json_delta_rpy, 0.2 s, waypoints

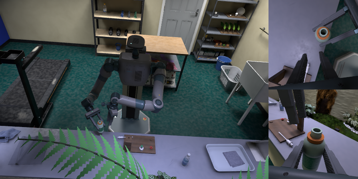R 560 -256 128, 69 62 -38, 67 -74 0, 53. L 557 -184 195, 14 -18 -97, -90 -44 -5, 36. Base. Camera 1502 -27 1388, -76 2 -65, -3 100 7

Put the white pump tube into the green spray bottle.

{"right": {"position": {"x": -0.2, "y": -0.1, "z": 0.3}, "grip": 0.33}, "left": {"position": {"x": 8.8, "y": 40.2, "z": -56.8}, "rotation": {"roll": 3.9, "pitch": 2.8, "yaw": -10.6}, "grip": 0.26}, "base": {"forward": 0.1, "left": -0.4, "turn_left": 0.0}}
